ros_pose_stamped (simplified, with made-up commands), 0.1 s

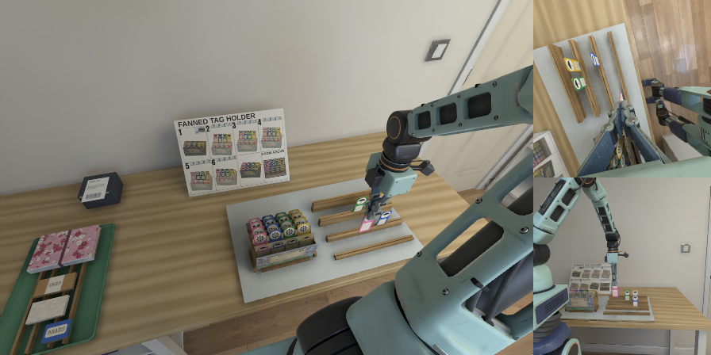R 337 -278 216, -1 -1 -100, -100 0 1, 0. Base. Head -15 45. Camera -1 114 783, 68 -18 -71, -26 -97 0
pose: {position: {x: 0.3366, y: -0.2781, z: 0.2157}, orientation: {x: 0.707, y: -0.708, z: 0.000, w: 0.009}}
gripper: {position: 0.0002}
base: {forward: 0.0000, left: 0.0000, turn_left: 0.000}
head: {pan: -0.263, tilt: 0.787}

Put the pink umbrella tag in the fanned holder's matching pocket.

pose: {position: {x: 0.3416, y: -0.2241, z: 0.2226}, orientation: {x: 0.707, y: -0.708, z: -0.006, w: 0.007}}
gripper: {position: 0.0000}
head: {pan: -0.261, tilt: 0.786}
